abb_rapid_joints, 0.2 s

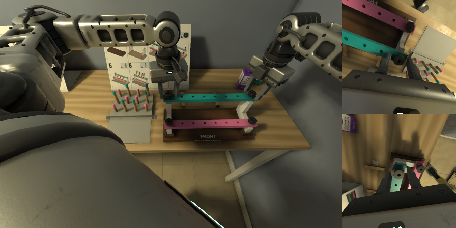R joints 89 -6 -89 39 -92 90 73, 563 15 157, 0 0 -100, -47 -88 0, 42. L joints 81 65 -81 121 87 -92 -78, 371 260 156, 0 0 -100, -73 68 0, 42. Torso joints 462. Base. Head 37 53. Camera 100 45 487, 49 37 -79, 60 -80 0
T_ROB_R: MoveAbsJ [88.5,-5.8,-89.1,38.9,-91.8,89.6,72.8], vmax, fine, tool0;
T_ROB_R: g_MoveTo 42.0;
T_ROB_L: MoveAbsJ [80.6,65.5,-81.5,121.0,86.7,-91.9,-77.7], vmax, fine, tool0;
T_ROB_L: g_MoveTo 42.0;
Set_torso [462.1];
Set_base [0.0,0.0,0.0];
Set_head [37.0,52.6];

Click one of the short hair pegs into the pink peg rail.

T_ROB_R: MoveAbsJ [90.0,-3.9,-88.5,42.5,-91.2,91.1,74.5], vmax, fine, tool0;
T_ROB_L: MoveAbsJ [82.7,66.0,-79.7,121.2,89.3,-94.6,-73.4], vmax, fine, tool0;
T_ROB_L: g_MoveTo 27.0;
Set_base [0.0,0.1,0.0];
